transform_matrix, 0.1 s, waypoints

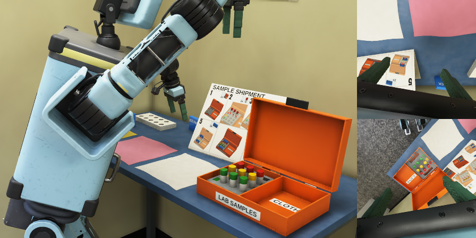R 429 -45 534, 0 0 -100, 0 100 0, 110. L 350 418 159, 24 7 -97, -28 96 0, 110. Base. Camera 93 -1263 636, 15 95 -28, 99 -15 2
right matrix: -1.000 0.001 0.000 0.429 0.001 1.000 0.002 -0.045 0.000 0.002 -1.000 0.534; gripper: 0.110
left matrix: -0.929 -0.278 0.243 0.350 -0.268 0.961 0.074 0.418 -0.254 0.004 -0.967 0.159; gripper: 0.110
base: 0.000 0.000 0.000

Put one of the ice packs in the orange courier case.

right matrix: -1.000 0.001 0.001 0.430 0.001 1.000 0.002 -0.045 -0.001 0.002 -1.000 0.534
left matrix: -0.922 -0.305 0.238 0.347 -0.293 0.952 0.083 0.445 -0.252 0.006 -0.968 0.159
